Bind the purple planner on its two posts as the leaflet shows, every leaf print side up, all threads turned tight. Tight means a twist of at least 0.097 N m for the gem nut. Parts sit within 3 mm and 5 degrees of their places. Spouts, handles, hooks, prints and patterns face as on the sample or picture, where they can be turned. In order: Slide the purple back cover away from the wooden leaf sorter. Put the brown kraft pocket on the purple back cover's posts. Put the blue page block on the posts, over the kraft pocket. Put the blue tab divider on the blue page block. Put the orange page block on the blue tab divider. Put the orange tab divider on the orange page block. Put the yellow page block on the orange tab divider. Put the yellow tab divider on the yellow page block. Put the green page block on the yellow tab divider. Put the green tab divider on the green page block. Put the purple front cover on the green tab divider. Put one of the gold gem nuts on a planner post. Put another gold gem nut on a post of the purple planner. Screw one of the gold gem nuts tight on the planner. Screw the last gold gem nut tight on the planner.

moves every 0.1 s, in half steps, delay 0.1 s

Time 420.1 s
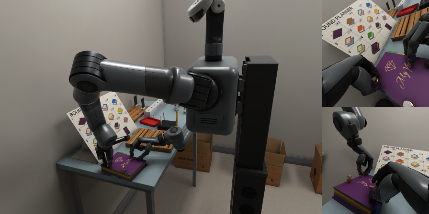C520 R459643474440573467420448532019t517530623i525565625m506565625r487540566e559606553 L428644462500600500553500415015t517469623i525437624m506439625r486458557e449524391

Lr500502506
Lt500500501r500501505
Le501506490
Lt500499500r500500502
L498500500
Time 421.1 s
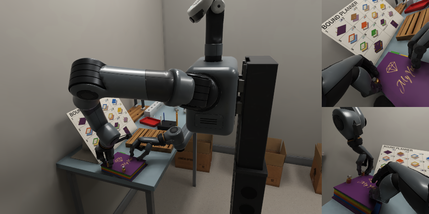C520 R459643474440572467420448532019t517530623i525565625m506565625r487540566e559606553 L428643462500600500562500422024t517473623i525433624m506433625r487460566e449529385

Rt493475501 L498500502500394500500e484542537
Rt493475501 L498502504498392500500
L495502506498392500500
L498502504498392500500
L500502500498394500500
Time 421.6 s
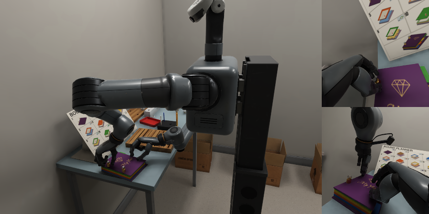C520 R459643474440572467420448532019t517530623i525565625m506565625r487540566e559606553 L428643462500600501599500511024t517473623i525433624m506433625r487460566e446542394

L500502500498392500500
L498502502498394500500
L498502502500394498500
L498502500500394498500
L498502498498394500500
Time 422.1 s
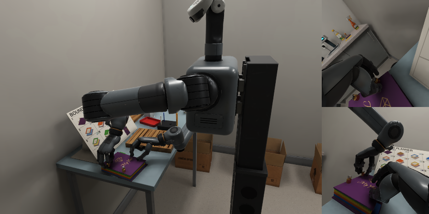C520 R459643474440573467420448532019t517530623i525565625m506565625r487540566e559606552 L428643463500600501543499590024t517473623i525433624m506433625r487460566e446555408

L498502498498394500500
L498502498500394500500
L498502498500396500500
L498502498500394500500
L498502498500392500500
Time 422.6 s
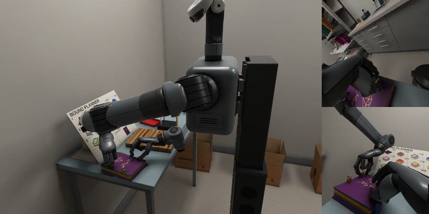C520 R459643474440573467420448532019t517530623i525565625m506565625r487540566e559606553 L428643462500600500448500585024t517473623i525433624m506433625r487460566e449566412

L498502498500394500500t500498500i500502500m500503500
L498502500500394500500t500496500i500504500m500505500
L498502498500398500500m500505500
Rt492475501 L498500498500416500500t500496500i500504500m500505500
L498500500500440500500t500496500i500504500m500505500
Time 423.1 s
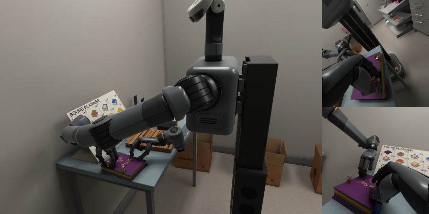C520 R459643474440573467420448532019t517530623i525565625m506565625r487540566e559606553 L428644462500600500400500502017t517470623i525436624m506437625r487460566e451574400

L500500502502468500500i500504500m500505500
Lt500496500i500504500m500500499
Rt493475501 Lt500496500i500499500m500499499
Lt501495498i500502499m500504498
L498502500500504500500t501491497i500505498m500507498r500500497
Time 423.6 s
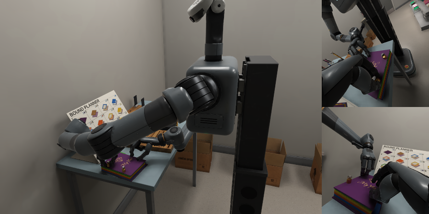C520 R459643474440572467420448532018t517530623i525565625m506565625r487540566e559606553 L428644462500600501404500474010t517466624i525440625m506440624r487460566e453576393

L498502500500522500500t501494498i500505499m500506499
L498502502500546500500t501492498i500505499r500500497
L500502502500576500500t501491497i500506498m500506498r500500497
L500502502500596500500t501490497r500500497
L500502502500606502500t501488496i499507498m500506497r500500497
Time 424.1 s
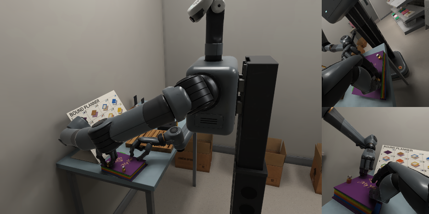C520 R459643474440572467420448532018t517530623i525565625m506565625r487540566e559606552 L428644462500600501400500498008t517465623i525440625m506442625r487460563e451574401

Rt493475501 L500502502500608502500t501486495i499507498m500506497r500500497
L500500502498606500500t501484494i499508497m500507496
L500500502498606500500m500507497r500499498
L500502500500608502500
L500500500502606500500r500499499
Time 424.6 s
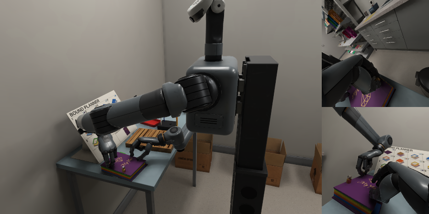C520 R459643474440572467420448532019t517530623i525565625m506565625r487540566e559606553 L428644463500600500452500588006t517465623i525441624m506443624r487460558e449566413

L500500500500608500500
L500500500500606500500r500499499
L500500500500606500500
L498500500500606500500
L498500500500606500500
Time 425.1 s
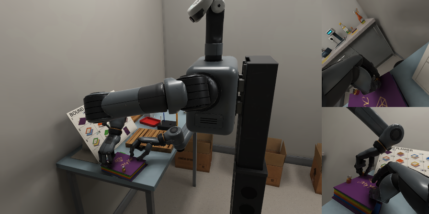C520 R459643474440572467420448532019t517530623i525565625m506565625r487540566e559606553 L428644463500600500548500588006t517465623i525441624m506443624r487458557e446554408

L498500500502606500500
L498500498502606500500
L498500498502606500500
L498500500500606500500
L498500500500608500500t501488496i500506498m500505497r500499500
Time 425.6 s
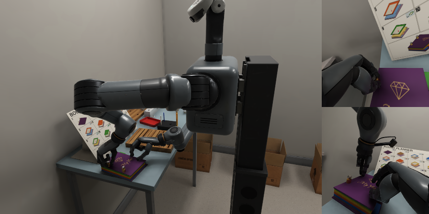C520 R459643474440572467420448532019t517530623i525565625m506565625r487540566e559606553 L428644462500600500599500517006t517465623i525441624m506443624r487458557e446541394

L496500498502606500500t500496499i500502499m500502499r500499500e516454455
L498500498502604500500t500501500i500499500m500499500r500501500
L498500500502584500500t500502500i500499500m500499500r500501500
L498500502502560498500t500502500i500499500m500499500
L498500502502532498500t500503500i500499500m500498500
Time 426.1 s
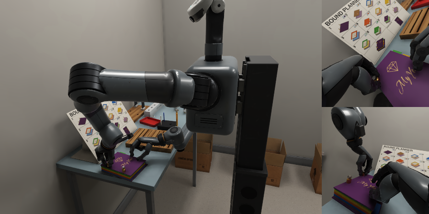C520 R459643474440573467420448532019t517530623i525565625m506565625r487540566e559606553 L428644461499600500564500423010t517466623i525439624m506441624r487458557e449529385

Lt500505500i500496500m500494500r500500502
L498500500500500500500t500505500m500492499r500501505
Li500497500m500493500r500501505
L496502502500496500500i500498500m500497500r500501506
L496502502500478500500r500501505
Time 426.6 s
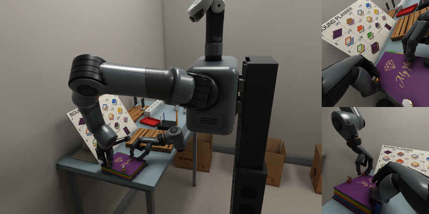C520 R459643474440573467420448532019t517530623i525565625m506565625r487540566e559606553 L429644461500600500552501415022t517472623i525435624m506433624r487459561e449526388

L498502500498454500500t500501501m500501500e501536468
L498500500498424498500r500500502
L496500502500402500500e492554497
L496500502500394500500
L498502504500392500500
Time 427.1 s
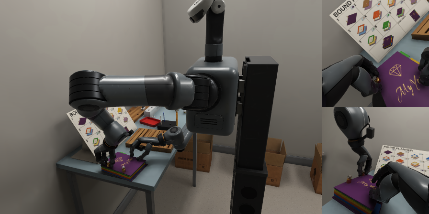C520 R459643474440573467420448532018t517530623i525565625m506565625r487540566e559606553 L428644462500600500588500452023t517473624i525434624m506433624r487460566e449536384

L498502504498392500500
L500502502498392500500
L500502502498392500500
L498502502498392500500
L498502500498392500500
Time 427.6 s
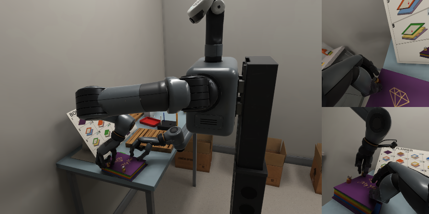C520 R459643474440573467420448532019t517530623i525565625m506565625r487540566e559607553 L428644462500600501587500549023t517473624i525434624m506433624r487460566e445549399

L498502500498394498500
L498502500500394498500
L498502500500392500500e511538531
L500502498498394500500e509524527
Rt493476501 L500502500498394500500
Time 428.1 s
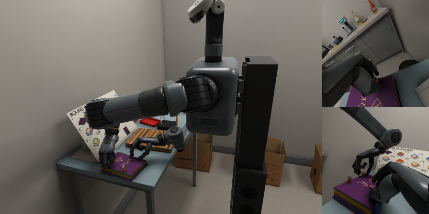C520 R459643474440573467420448532019t517530623i525565625m506565625r487540566e559606553 L428644462500600501505499600023t517473624i525434624m506433624r487460566e447561410

L498502500500394500500
L498502498500394500500
L498500498500394500500
L498500498500394500500t500496500i500502500m500502500
L498502498500394500500t500494500i500504500m500504500
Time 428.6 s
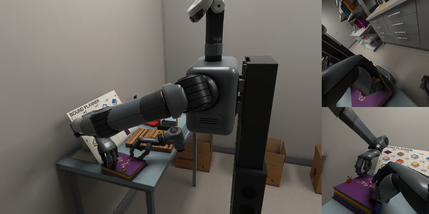C520 R459643474440573467420448532019t517530623i525565625m506565625r487540566e559606553 L428644462500600500418500557023t517473624i525434624m506433624r487460566e449569409

L498502498500398500500t500494500m500504500
L500500500500416500500t500495500i500504500m500505500
L500500500502440500500t500495500i500504500m500504500
L500500502502468500500t500499499i500504500m500505500
Lt500500499i500505500m500505500
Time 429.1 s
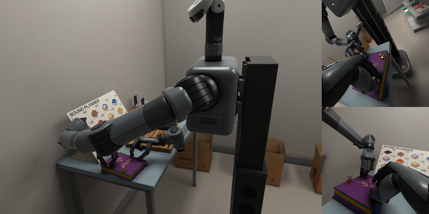C520 R459643474440573467420448532019t517530623i525565625m506565625r487540566e559606553 L428644462500600500402500478012t517467624i525439625m506439624r487460566e452575394

L498502500500498500500i500505500m500499500
L498502500t501494499i500501499m500501499
Lt501487497i500503498m500504498r500500498
L498500500500506500500r500500497
L498500500500524500500t501488496i500505498m500506497
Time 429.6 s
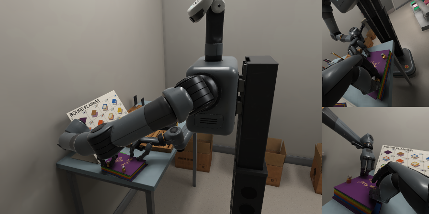C520 R459643474440573467420448532019t517530623i525565625m506565625r487540566e559606553 L428644462500600500404500473009t517467624i525442625m506441624r487460566e453576392

L500500502500546500500t501488496r500500497
L500500502500574500500i500506498r500500497
L500500500500596500500t501487496m500506498
L500500500500608502500t501485495i500506498m500507497r500500497
L500500502500610502500t502483494i499507498m500508497
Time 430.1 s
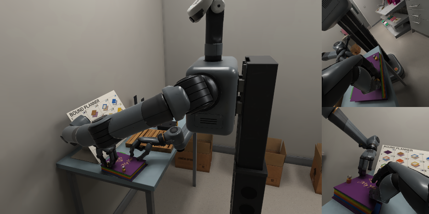C520 R459643474440573467420449532019t517530623i525565625m506565625r487540566e559606553 L428644462500600501403500525007t517465623i524442624m506442624r487460561e450572404

L498498502500608500500r500499497
L498498500500608500500
L500500500500608502500t501483494
L498500500500608502500r500499499
L498498500500606500500
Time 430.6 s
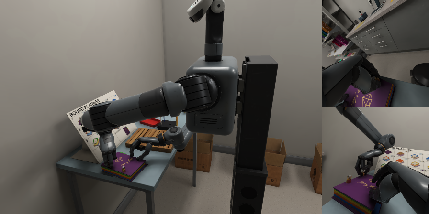C520 R459643474440573467420449532019t517530623i525565625m506565625r487540566e559606553 L428644462500600501470499595006t517465623i524443624m506442624r487459558e448563412

L498498500500606500500
Rt492476501 L498498500500608502500
L498498500500606502500
L498498500500606500500
L498498500500606500500
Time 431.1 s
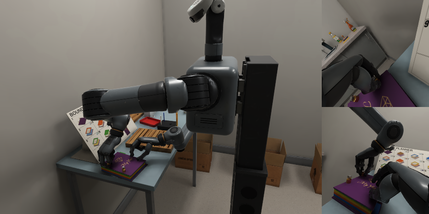C520 R459643474440572467420448532019t517530623i525565625m506565625r487540566e559606553 L428644463500600500565500576006t517465623i524443624m506442624r487458557e445551406

L496498500502606500500
L496498500502606500500
Rt492477501 L496498500502608500500
L496498500502608500500t501487496i500505498m500506497r500499500e516452441
L496498500502606500500t500495499i500502499m500502499r500499500
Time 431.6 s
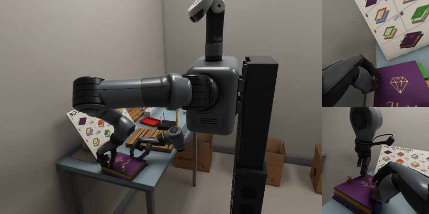C520 R459643474440572467420448532019t517530623i525565625m506565625r487540566e559606553 L428644462500600500599500486006t517465623i524443624m506443624r487458557e447539391

L496496500502602500500t500501500i500499500m500499500r500501500
L496498500502584500500t500501500i500499500m500499500r500501500
L496498500502560498500t500502500i500499500m500498500
Rt493476502 L498498502502532498500t500502500i500498500m500498500e500478518
Lt500505500i500495500m500494500r500500501
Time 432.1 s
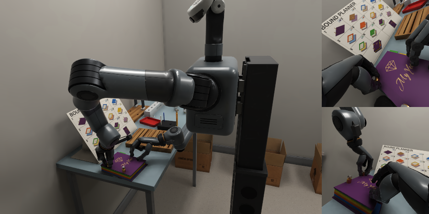C520 R459643474440573467420448532018t517530623i525565625m506565625r487540566e559606553 L428644462500600500556500417011t517468624i525440624m506440625r487458557e449527388

Lt500506500i501494500m500494500r500501505
Lt500504500m500495500r500502506
Lr500502506
L498502502500496500500r500500505
L498502502500478500500i500499500
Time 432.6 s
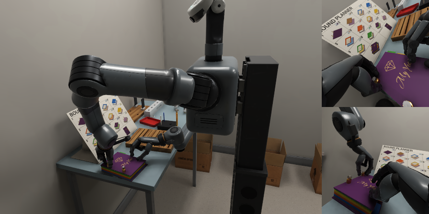C520 R459643474440572467420448532018t517530624i525565625m506565625r487540566e559606553 L428644462500600500553500415023t517473624i525434624m506434625r487460563e449526388

Rt493476500 L498502500500454498500
L496500498498426498500r500500501
L494500499498404500500e492554501
L496500502500394502500
L497500506500394502500
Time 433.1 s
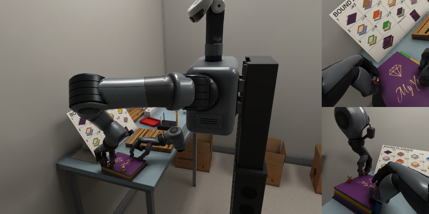C520 R459643474440573467420448532018t517530623i525565625m506565625r487540566e559606553 L428644462501600500588499453024t517473624i525433624m506434625r487460566e449537383

L498502504498392500500
L498502502498392500500
L500502502498392500500
L500502502498392500500
L498502500498394500500
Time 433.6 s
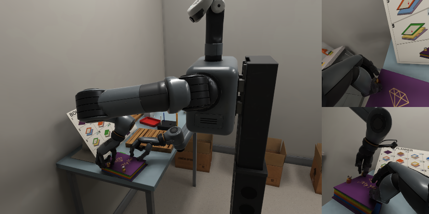C520 R459643474440573467420448532019t517530622i525565625m506565625r487540566e559606552 L428644462500600501587500549024t517474624i525433624m506433625r487460566e446551398

L498502500500394500500
L498502500500394498500
Rt493476502 L500502500500392498500e508528539
L500502500498394500500e507516533
L498500500498394500500e506512519
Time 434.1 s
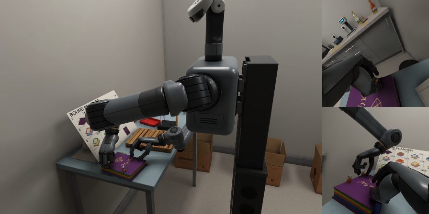C520 R459643474440573467420448532019t517530623i525565625m506565625r487540566e559606552 L428644462500600501505499600024t517474624i525433624m506433625r487460566e447562410

L498500498500392500500
Rt492476501 L496502498500394500500
L498504498500394500500
L498502498500394500500t500496500i500502500m500503500
L498500498500394500500t500494500i500504500m500505500
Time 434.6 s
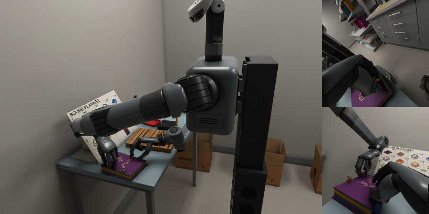C520 R459643474440573467420448532019t517530623i525565625m506565625r487540566e559606553 L428644462500600500418500557024t517474624i525433624m506433625r487460566e449568410

L498500498500396500500m500505500
L500500500500416500500t500495500i500504500m500505500
L500500500502440500500t500495500i500504500m500505500
Rt493477501 L500500500502468500500t500495500i500504500m500505500
Lt500500499i500504500m500501500
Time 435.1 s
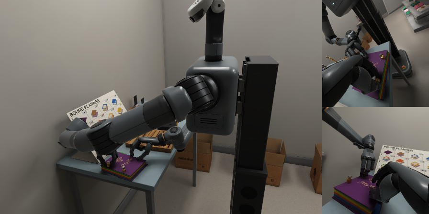C520 R459643474440573467420448532019t517530623i525565625m506565625r487540566e559606553 L428644462500600500402500483012t517468624i525438624m506440625r487460566e452574394

Li500505500
Lt501493498i500501499m500503498
L498502500500504500500t502486497i500503499m500506498r500500498
Rt493476501 L498502500500522500500t502483496i500504498m500507497r500500497
L498502502500546500500i500505498m500507497
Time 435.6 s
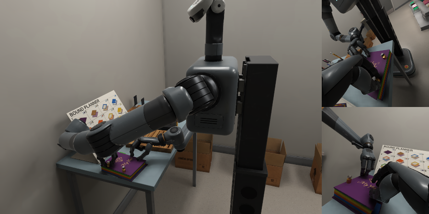C520 R459643474440573467420448532018t517530623i525565625m506565625r487540566e559606553 L428644462500600500403500475008t516466624i525441624m506442625r487460566e452574393

L500502502500576500500t501485495i500506498m500508497r500500497
L500502502500598500500t501483494i499507497m500509496r500500497
L500500502500606500500t501482493i499508497
L500500500500608500500t501481493m500509496r500500497
L500500500500610502500
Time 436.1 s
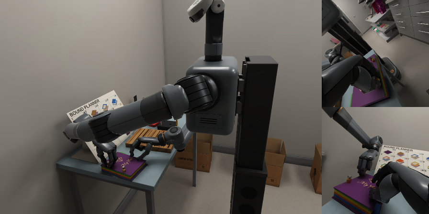C520 R459643474440573467420449532019t517530623i525565625m506565625r487540566e559606553 L428644462500600501410499544006t517465624i525441624m506443624r487460561e449570407

L500500500500610502500r500499497
L498500500498610502500
L498500500498608500500
L498500500500606500500r500499499
L498498500500606500500
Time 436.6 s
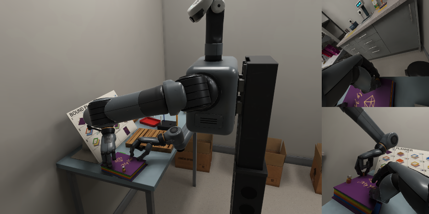C520 R459643474440572467420449532019t517530623i525565625m506565625r487540566e559606552 L428644463500600500490500600006t517465624i525442624m506443625r487459558e447560413

L498498500500608502500
L498500500502608502500
L498500500502606500500
L496498500500604500500
Rt492476501 L496498500500604500500
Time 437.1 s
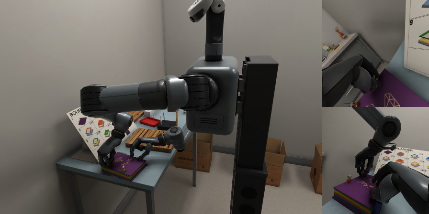C520 R459643474440572467420448532018t517530623i525565625m506565625r487540566e559606552 L428644463500600501579500561006t517465624i525442624m506443625r487458557e445547404

L496498500502606500500
L496498500502606500500
L496498500502606500500t501485495i500505498m500507497r500499499e516454443
L496498500502606500500t500495499i500502500m500502499r500499500
L496498500502604500500t500501500i500499500m500499500r500501500
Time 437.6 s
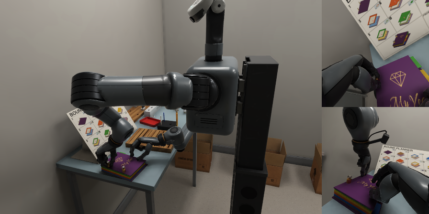C520 R459643474440572467420448532018t517530623i525565625m506565625r487540566e559606553 L429645462500600499594500467006t517465624i525442624m506443625r486458557e447535389

L496500500502586500500t500501500i500499500m500499500r500501501
L496500502502560500500t500502500i500499500m500498500
L498498504502532498500t500502500i500498500m500498500
Lt500506500i501494500m500493500r500500501
Lt500507499i501493500m500493500r500501505
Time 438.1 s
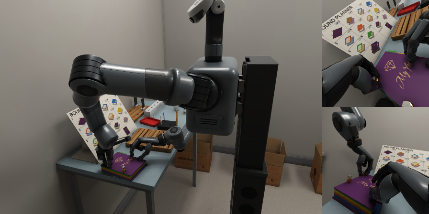C520 R459643474440573467420448532019t517530623i525565625m506565625r487540566e559606553 L428644462500600500552500415012t517468624i525440624m506440625r487458557e449525390

L496502500t500505499i500496500r500501505
Lt500502500r500501506
L498502500500496500500t500499500r500501505e499510488
L500502502500478500500t500499500
L498502500500454500500
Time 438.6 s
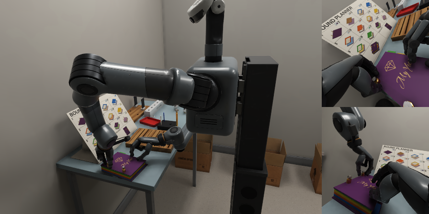C520 R459643474440572467420448532019t517530623i525565625m506565625r487540566e559606553 L428644462500600500553500415024t517474624i525434624m506433625r487460565e449526389

L496500500500426500500e499552470
L496500500500404500500
Rt493477502 L498500504498394500500
L498500504498392500500
L498500504500392500500e486542565
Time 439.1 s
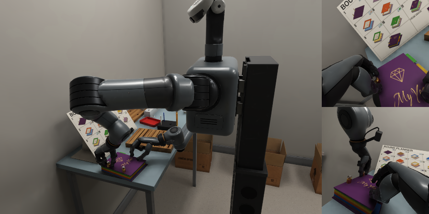C520 R459643474440573467420448532019t517530623i525565625m506565625r487540566e559606553 L428644462500600500596500470023t517473623i525434624m506433625r487460566e448539386

Rt494476501 L498502502500392500500
L498502502498392500500
L498504502498392498500
L498502500498390498500
L498502500498394500500
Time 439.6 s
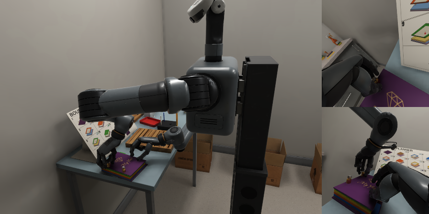C520 R459643474440573467420448532018t517530624i525565625m506565625r487540566e559606553 L428644462500600501575499566023t517473623i525434624m506433625r487460566e445552402

L498502500498394500500
L498502500498394498500
L498502498500394498500e508524525
Rt493476500 L498502498500394500500
L496500500500394502500
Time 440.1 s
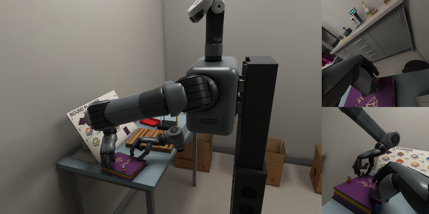C520 R459643474440573467420448532018t517530623i525565625m506565625r487540566e559606553 L428644462501600500485500599023t517473623i525434624m506433625r487460566e448563412

Rt492476500 L498502498500394500500
Rt492476501 L498502498500392500500
L500502498500394500500t500498500i500501500m500504499
L500500500500394500500t500495500i500504500m500506499
L498500498500396500500
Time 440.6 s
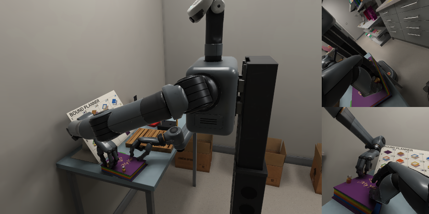C520 R459643474440573467420449532019t517529622i525565625m506565625r487540566e559606553 L428644462500600500409500540023t517473623i525434624m506434625r487460566e450571407

Rt492477502 L498500498500416500500t500496500i500504500m500504500
L500500500500440500500t500496500i500504500m500504500
L500500502502468500500t500496500i500504500m500504500
Lt500498500i500504500m500505500
L498502500500500500500t500499500i500501500m500499500
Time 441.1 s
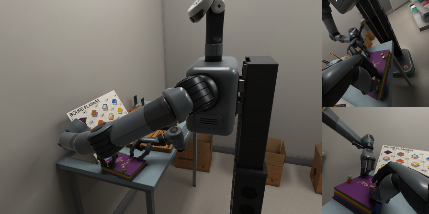C520 R459643474440573467420448532019t517530623i525565625m506565625r487540566e559606553 L428644462500600500403500474010t517467624i525440624m506441624r487460566e452575393

Lt501493498i500502499m500502499
L498502500500504500500t501486495i500505498m500505497r500500497
L500502500500522500500t502481493i499508497m500509496
L500502500500546500500t502483494m500508496r500500497
Rt493477502 L500502502500576500500i499508497m500508496r500500497
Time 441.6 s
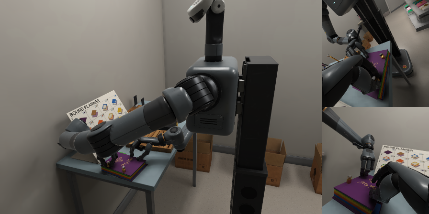C520 R459643474440573467420448532019t517530623i525565625m506565625r487540566e559606553 L428644462500600501401500485006t517465623i525441624m506442624r487460564e452575394

L500502502500598500500r500500497
Rt494477501 L500500502500608500500m500507497r500500497
L500500500500608500500t501483494r500500497
L500500500500610500500
L500500500500610502500
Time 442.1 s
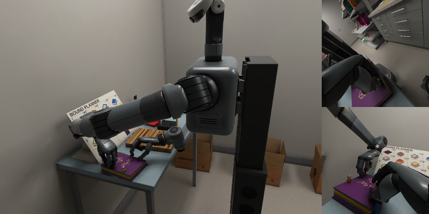C520 R459643474440573467420449532019t518530623i525565625m506565625r487540566e559606553 L428644462500600501427499569006t518465623i525442624m506443624r487460559e449569409

L500500500500608502500r500499498
Rt492477501 L498500500498608500500
L498500500498608500500
L498500500500606502500t500483494r500498499
L498500500502606502500
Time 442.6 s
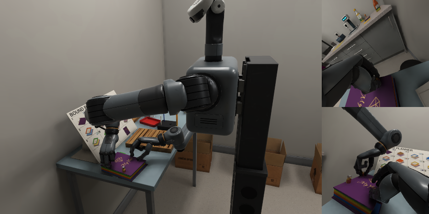C520 R459643474440572467420449532019t518530623i525565625m506565625r487540566e559606553 L428644462500600500520500598006t518465623i525442624m506443624r487459557e447559411

L498500500500606500500
L496500500500606500500
L496500500500606500500
L496500500500608500500
L496500500502606500500
